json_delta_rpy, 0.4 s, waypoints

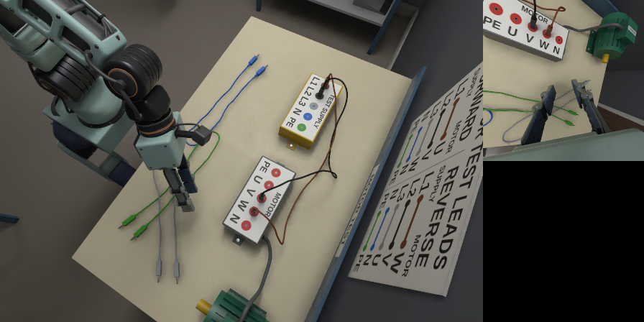R 439 -100 135, 33 -34 -88, 46 -75 47, 42. Base. Camera 631 -142 700, -21 28 -94, 86 50 -5

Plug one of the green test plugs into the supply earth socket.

{"arm": {"position": {"x": -54.8, "y": -61.6, "z": -27.4}, "rotation": {"roll": -12.8, "pitch": 27.0, "yaw": 12.7}, "grip": 0.33}}
